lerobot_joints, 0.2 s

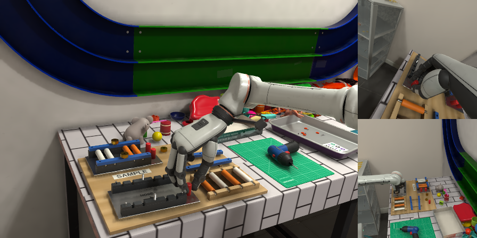R joints -2 5 94 16 88 -108, 551 177 50, -1 9 -100, 25 97 8, 8, tips 21 51 177, 34 83 178, 9 80 178, -14 60 81, -31 59 73. Torso joints 135. Camera -23 685 539, 73 -58 -37, -60 -80 7
{"j1.pos": -2.4, "j2.pos": 5.2, "j3.pos": 93.8, "j4.pos": 16.5, "j5.pos": 87.7, "j6.pos": -108.1, "grip.pos": 6, "thumb_x.pos": 21.4, "thumb_y.pos": 51.4, "thumb_z.pos": 176.8, "index_x.pos": 34.0, "index_y.pos": 82.7, "index_z.pos": 178.3, "middle_x.pos": 8.9, "middle_y.pos": 79.7, "middle_z.pos": 177.6, "ring_x.pos": -14.2, "ring_y.pos": 59.7, "ring_z.pos": 80.6, "little_x.pos": -31.0, "little_y.pos": 58.8, "little_z.pos": 73.0, "t1.pos": 135.1}

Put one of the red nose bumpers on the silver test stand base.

{"j1.pos": -2.4, "j2.pos": 5.4, "j3.pos": 93.6, "j4.pos": 16.5, "j5.pos": 87.7, "j6.pos": -108.1, "grip.pos": 9, "thumb_x.pos": 21.4, "thumb_y.pos": 49.5, "thumb_z.pos": 176.8, "index_x.pos": 34.0, "index_y.pos": 85.1, "index_z.pos": 178.2, "middle_x.pos": 8.9, "middle_y.pos": 82.2, "middle_z.pos": 177.5, "ring_x.pos": -14.3, "ring_y.pos": 59.3, "ring_z.pos": 80.5, "little_x.pos": -30.4, "little_y.pos": 58.7, "little_z.pos": 73.5, "t1.pos": 135.0}
